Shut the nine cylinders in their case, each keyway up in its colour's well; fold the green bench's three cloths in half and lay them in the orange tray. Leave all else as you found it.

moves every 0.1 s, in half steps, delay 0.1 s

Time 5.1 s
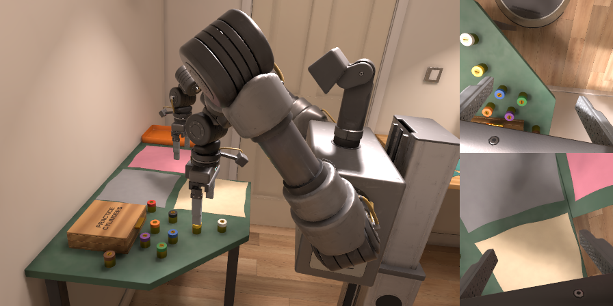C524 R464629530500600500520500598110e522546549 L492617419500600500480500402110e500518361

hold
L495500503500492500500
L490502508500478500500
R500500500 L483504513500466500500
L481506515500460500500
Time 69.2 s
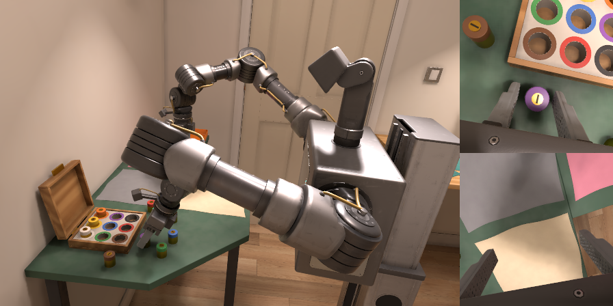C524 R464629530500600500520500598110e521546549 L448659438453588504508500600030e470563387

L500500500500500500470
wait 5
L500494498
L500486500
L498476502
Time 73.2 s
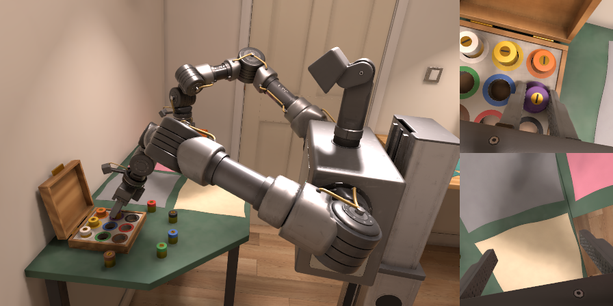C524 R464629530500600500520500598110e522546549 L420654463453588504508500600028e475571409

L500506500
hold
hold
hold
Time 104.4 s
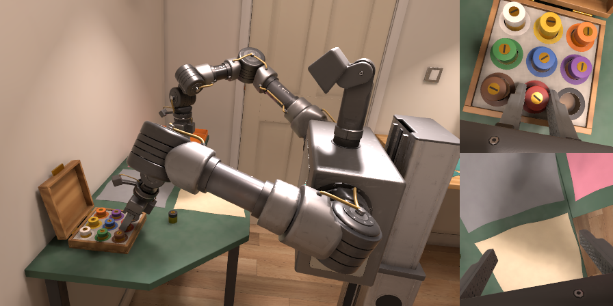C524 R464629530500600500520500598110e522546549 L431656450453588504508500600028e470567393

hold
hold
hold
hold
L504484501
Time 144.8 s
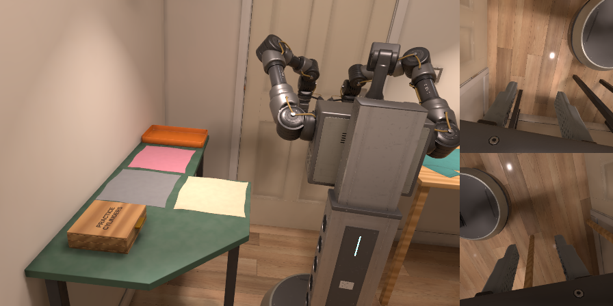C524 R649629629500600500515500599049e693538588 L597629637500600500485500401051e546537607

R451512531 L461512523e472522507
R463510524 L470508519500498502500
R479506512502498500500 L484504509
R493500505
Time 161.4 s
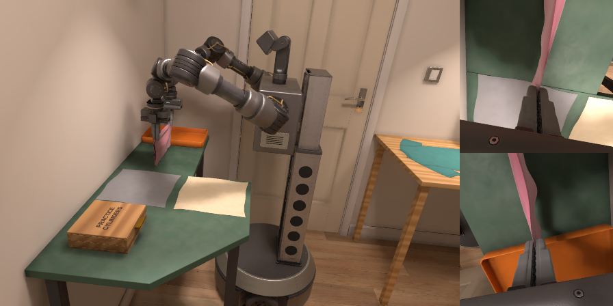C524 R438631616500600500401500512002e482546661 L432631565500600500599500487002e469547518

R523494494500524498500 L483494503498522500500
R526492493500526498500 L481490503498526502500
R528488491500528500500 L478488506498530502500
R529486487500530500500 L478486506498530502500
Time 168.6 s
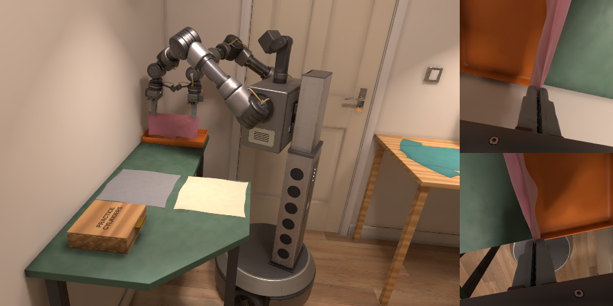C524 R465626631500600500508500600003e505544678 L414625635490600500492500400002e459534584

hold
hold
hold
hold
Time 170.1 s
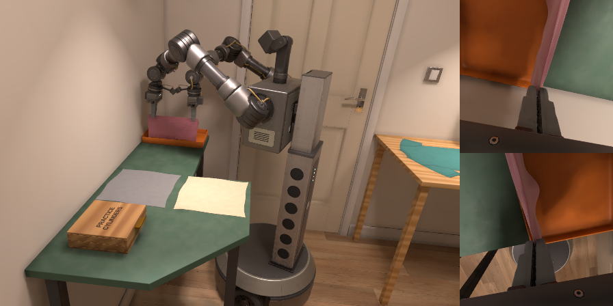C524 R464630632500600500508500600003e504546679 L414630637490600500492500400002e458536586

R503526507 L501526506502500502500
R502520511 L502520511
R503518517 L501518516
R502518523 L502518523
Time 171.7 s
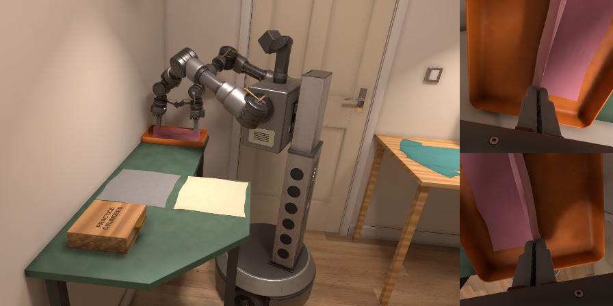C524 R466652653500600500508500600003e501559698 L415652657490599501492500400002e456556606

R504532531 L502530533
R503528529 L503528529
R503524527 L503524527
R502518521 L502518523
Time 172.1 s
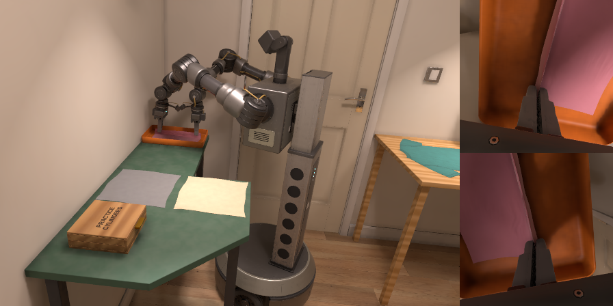C524 R466658660500600500508500600002e501563703 L416659664489599501492500400002e457562612

R503512517 L501512516
L500508508
hold
R500500500
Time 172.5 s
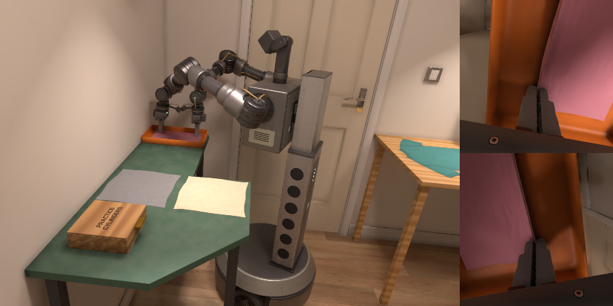C524 R467661662500600500508500600003e502565706 L416661667489599501492500400002e458566615

hold
hold
R500500500500500500512 L500500500500500500512
hold
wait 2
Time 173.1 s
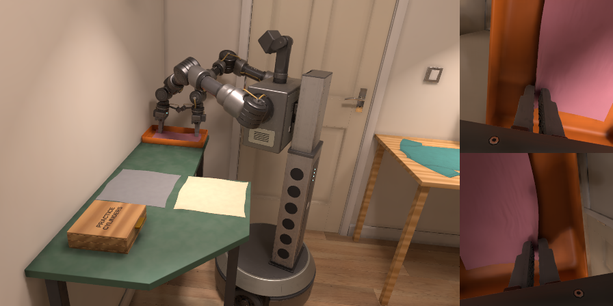C524 R467661662500600500508500600014e502565706 L416661666489599501492500400014e458566615

R500500500500500500514 L500500500500500500514
hold
hold
hold
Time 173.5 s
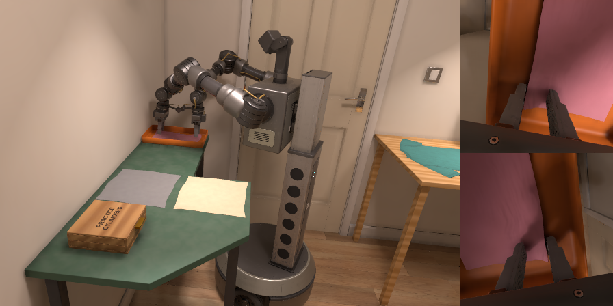C524 R467661662500600500508500600029e502565706 L416661667489599501492500400028e458566616

R500500500500500500514 L500498500500500500514
hold
hold
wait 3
R502486498 L502488500
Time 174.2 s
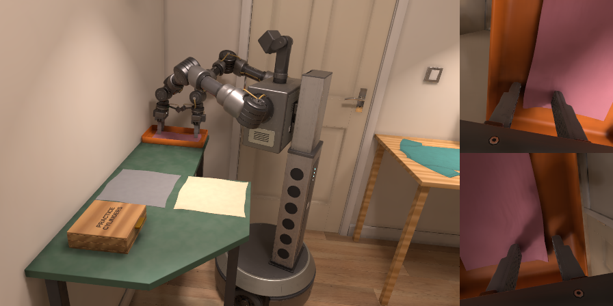C524 R467661663500600500508500600043e502565706 L416661667489599501492500400042e458566616

R502472498 L502474498
R505454497e511462494 L505454497
R507444495 L507442493
R514432490500496500500 L515432485500498498500
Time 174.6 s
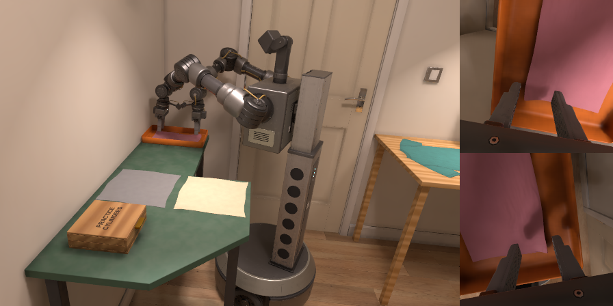C524 R467655662500600500508500600043e503562706 L417655666489599501492500400042e459563615

R523426488500492500512 L521426474500494498512
R530432493500480500500 L528432460501482496500
R533444500500470500500 L532444447499470494500
R531460508500462498500 L536458440499462494500
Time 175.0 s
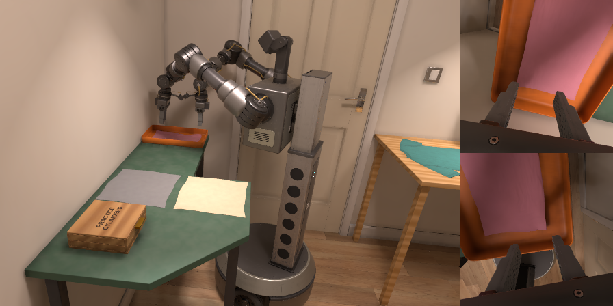C524 R472642661499600500500500600051e507552706 L421642661491600501500501400054e460551608

R529468510500460498500 L536468438500460492500
R527476507500460498500e523470508 L540476438501458492500
R528478505500460500500 L545478435501458492500
R531482500500460500500 L553482433501460492500e474482420
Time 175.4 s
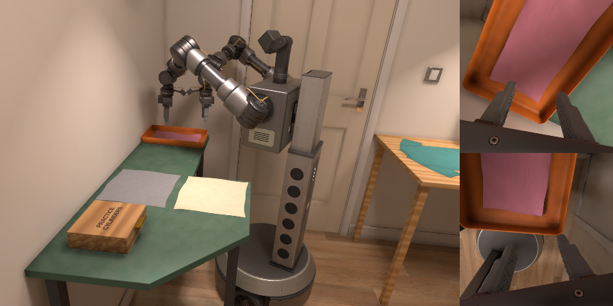C524 R477636662500600500473500596055e512546709 L428636649495600499527501404054e458543596

R534482494500464500500 L557482434501464494500e471490417
R535488486500470500500 L556490439501472494500e478494425
R536492482500478500500 L553492447501478496500
R535496478500486500500 L545496458500486498500
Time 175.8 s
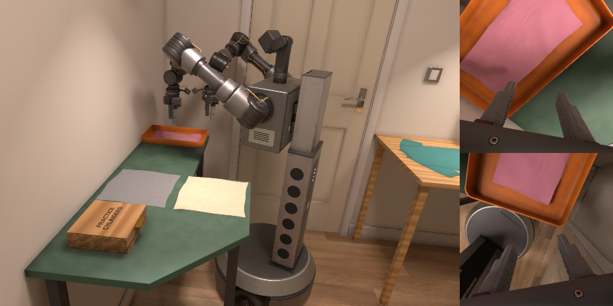C524 R484633661500600500452500588055e515541710 L439633636499600500548500412054e453540580

R530496479 L536496470500492498500
R519500487 L522500482
hold
hold
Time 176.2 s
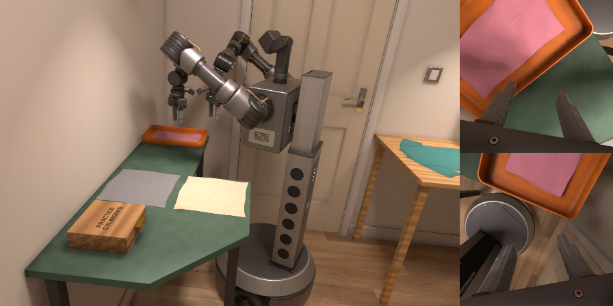C524 R489632657500600500448500586055e516540709 L445632631500600500552500415054e452538572

hold
hold
B501500501
B503500503
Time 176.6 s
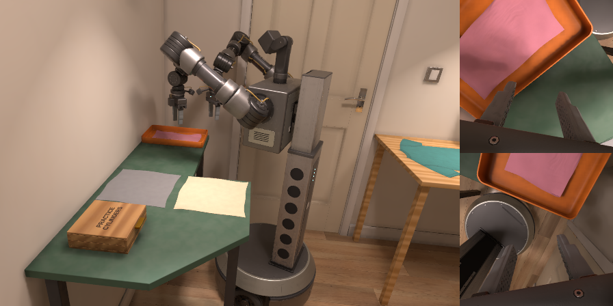C524 R489632658500600500448500586055e516540709 L445632631500600500552500415054e452538572

B505500506
B507500508
B509500510
B510500510
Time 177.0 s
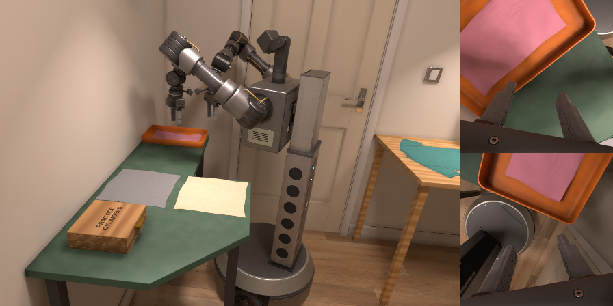C524 R486632657500600500447500585055e513540709 L443632630500600500554500416054e451538572

B509500510
B506500507
B504500504
R502498498
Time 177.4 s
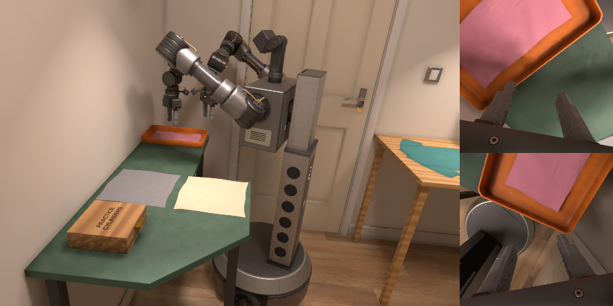C524 R481632656500600500445500583055e507540709 L439632628500600500556500417054e449538570

hold
hold
hold
hold
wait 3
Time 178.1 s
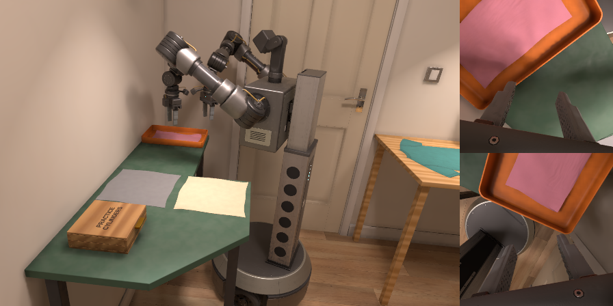C524 R481632656500600500445500583055e506540709 L439632628500600500556500417054e449538570

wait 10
B500500502
B500500510
B500500522
B500500535
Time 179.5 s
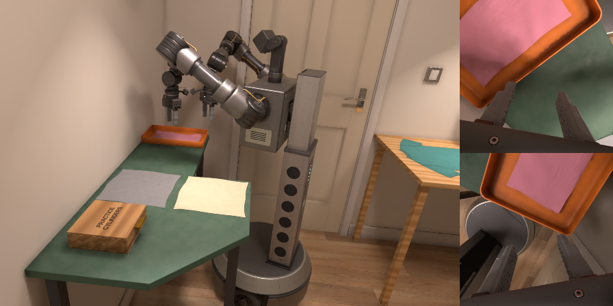C524 R481632655500600500443500582055e506540709 L439632626500600500557500418054e449538569

R499500496 L499500496 B500500546
B500500557
L501500496 B500500566
B500500573
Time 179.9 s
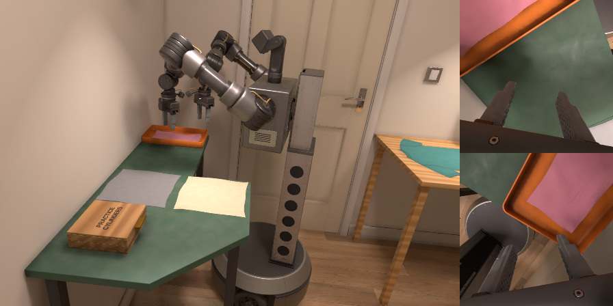C524 R475632642500600500432500574055e494540700 L438632608500600500568500427054e455538555

B500500577
R500498498 B500500580
B500500582
B500500581
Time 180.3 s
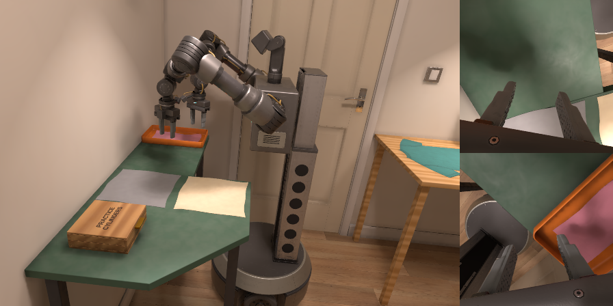C524 R470632621500600500418500557055e476540682 L441632578500600500582500443054e469538531

B500500579
B500500573
B500500565
B500500556
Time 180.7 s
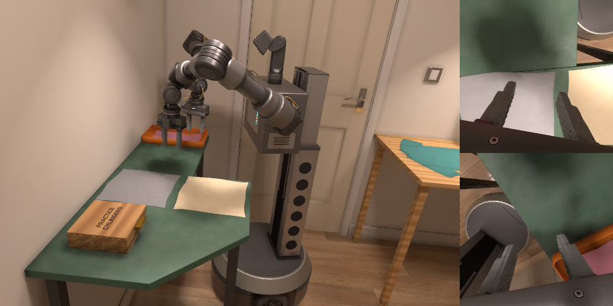C524 R470632599500600500407500538055e462540659 L451632551500600500593500463054e490538511

B500500547
B500500536
R500500502 B500500524
B500500511
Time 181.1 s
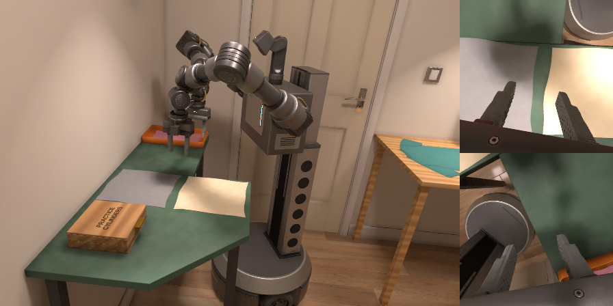C524 R473632587500600500403500526055e456540644 L460632537500600500597500475054e505538501

R499500504 L497498504
hold
hold
hold
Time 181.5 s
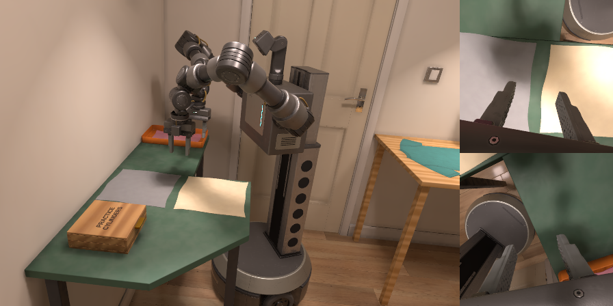C524 R473632586500600500403500524055e456540642 L460632536500600500597500476054e507538500

hold
R490500490 L492500490
R477500481498498500500 L481500480498498500500
R465502471 L471502470496496501500
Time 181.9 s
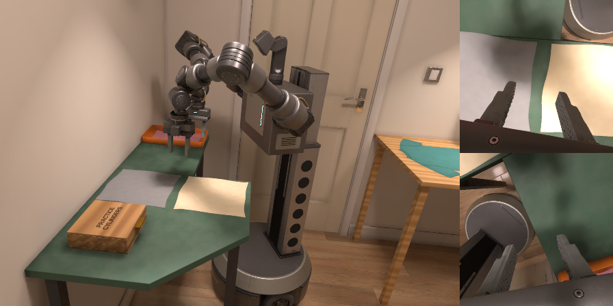C524 R472632585500600500403500524055e456540642 L459632535500600500597500476054e506538500

R458504464496496501500 L464506463496496501500
R451508456496496501500 L458508455496496501500
R444510451496494501500 L454508451494496501500e481522503
R439514446496494501500 L449512446494494501500e475532501
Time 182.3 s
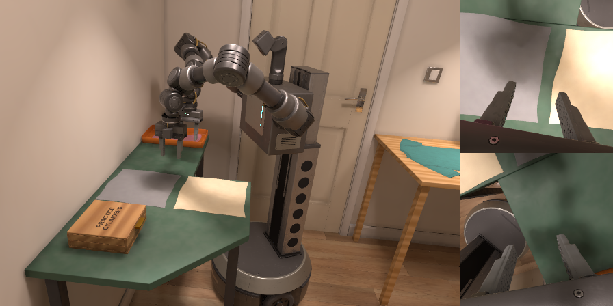C524 R462633576500600497402501521055e455544637 L451633527499600497598500479054e504541501

R434518443493494503500 L446518443492494500500
R432522440493494503500 L443524438491494502500
R432528440493494503500e502530458 L442528440491494502500
R434534443493492503500e502534456 L444532443491494502500e467546514
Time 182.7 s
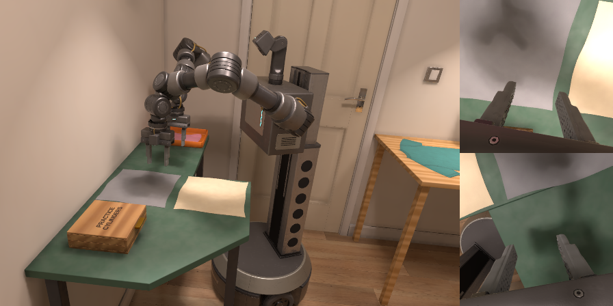C524 R450637566500600494402501518055e455548632 L442637517499600492598499482054e499546502

R435538443491492502500e502540456 L446538443489492502500e462556515
R437546445491492502500 L450546444489492502500
R442550450491492502500 L453552448489492502500
R451554456493494503500 L459554458491494502500
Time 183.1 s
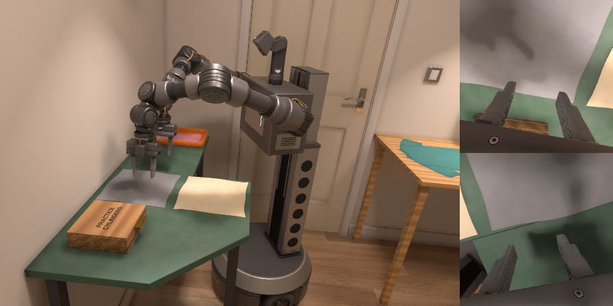C524 R438645556499599489401500512055e456555623 L431645505499599487599499487054e492556506

R460554464494496501500 L466554465493496503500
R471554472 L475552473
R477550481 L481550480
R488544488 L488542490
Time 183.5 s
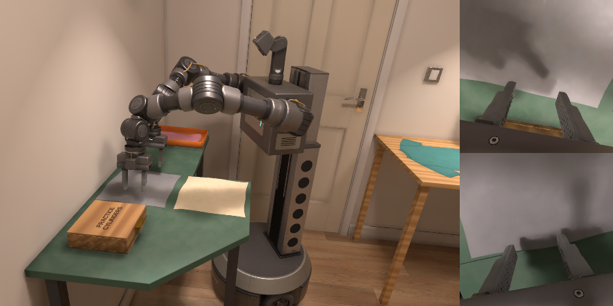C524 R430655549499599486400501510055e455566615 L425655499499599483600500490054e487566509

R491536494500500502500 L493536493
R497528495 L496528497
R498520498 L498520500
R500512500 L500510500
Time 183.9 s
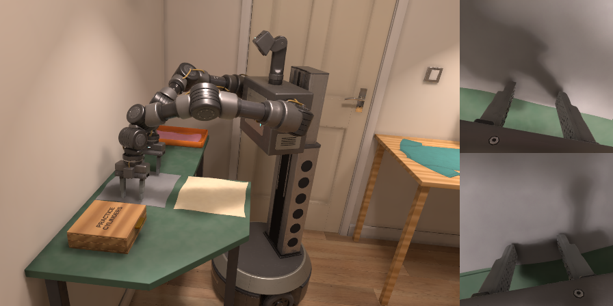C524 R429662548499599486400500510055e456572612 L424662497498599483599500490054e485572510

hold
hold
hold
L500502500
R500504500500500500493 L500502500500500500493
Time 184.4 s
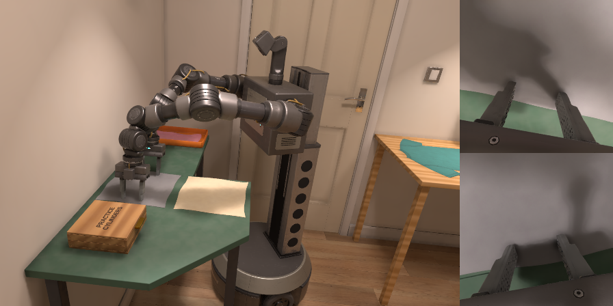C524 R429663548499599486400500510054e455573612 L424663497498598483599500490054e485573510

hold
hold
hold
R500504502500500500494 L498504500500500500494
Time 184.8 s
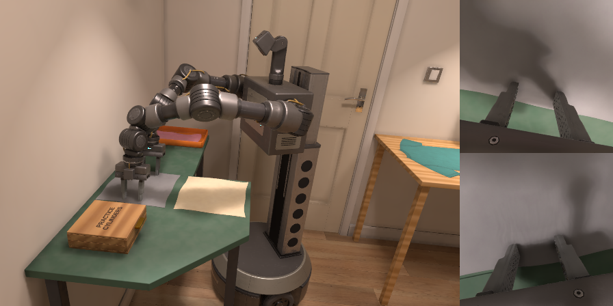C524 R429663548499599486400500510048e455574612 L424663497498598483599500490048e485573510

hold
hold
hold
R498504500502500500494 L498502500500500500494
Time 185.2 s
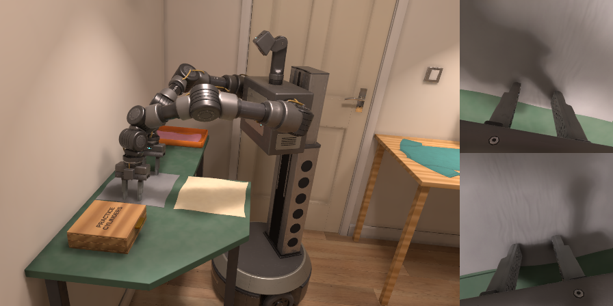C524 R429663548499599486400500510042e455574612 L424663497498599483599500490042e485573510

hold
hold
hold
R498504500500500500493 L500502500500500500494
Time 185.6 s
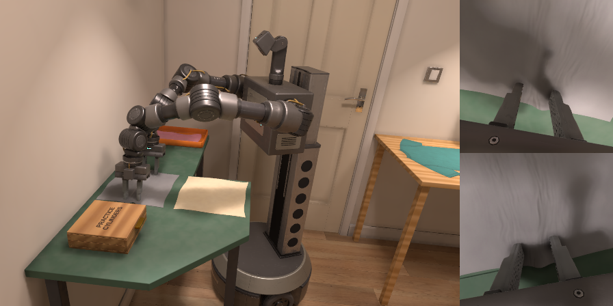C524 R429663548499599486400500510037e456574612 L424663497498599483599500490036e484573510

hold
hold
hold
R500504500500500500494 L498504500500500500493
hold
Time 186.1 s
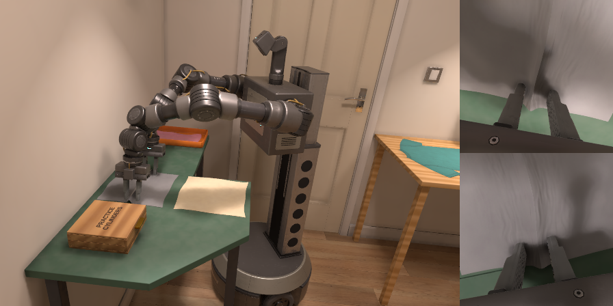C524 R429663548499599486400500510030e456574612 L424663497498599483599500490030e485573510

hold
hold
R498504500500500500494 L498502500500500500494
hold
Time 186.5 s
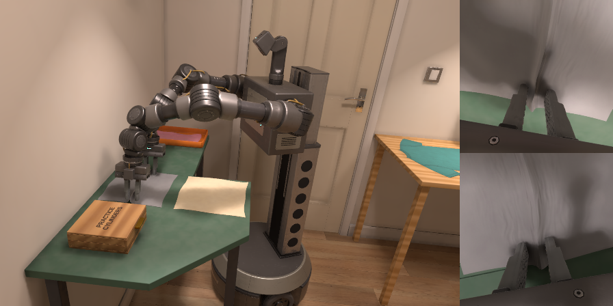C524 R429663548499599486400500510019e456574612 L424663497498599483599500490018e485573510

hold
hold
R498504502500500500493 L500504500500500500494
hold
hold
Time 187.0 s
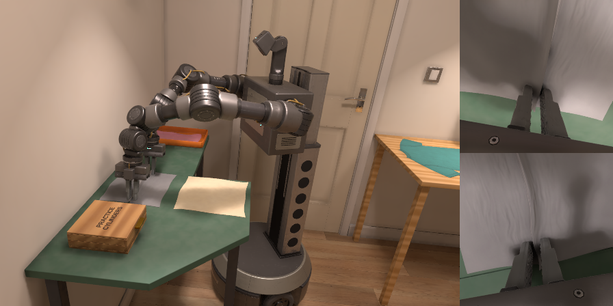C524 R429663548499599486400500509012e456574612 L424663498498599483599500490012e485573510

hold
R500504500500500500496 L500502500500500500496
hold
hold
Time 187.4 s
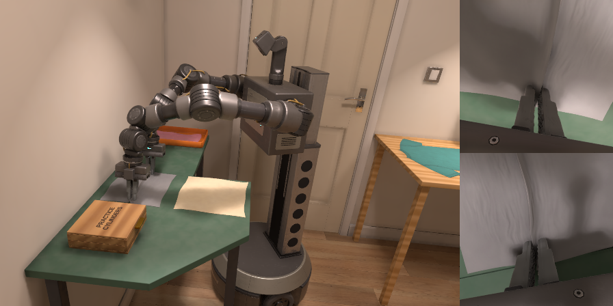C524 R429663548499599486400500509006e456574612 L424663498498599483599501490007e485573510

hold
R498504500500500500495 L500504500500500500495
hold
hold
R500504500
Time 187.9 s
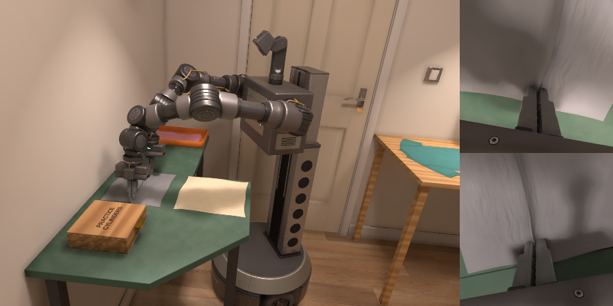C524 R429663548499599486400500509002e456574612 L424663498497598483599501490002e485573509

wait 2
R500500500 L500500498
R500496500 L500496498
R500490500 L500490498
R500484500 L500482500
R500476500 L500476500
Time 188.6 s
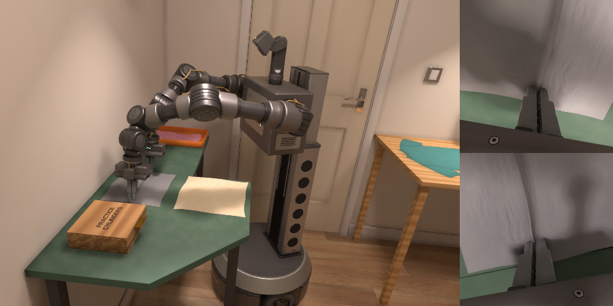C524 R429662548499599486400500509002e456573612 L423662497498599483599500490002e485572509

R500470500 L502472502
R500464502 L500466500
R502462502e507468503 L500460500
R502458500 L500456500
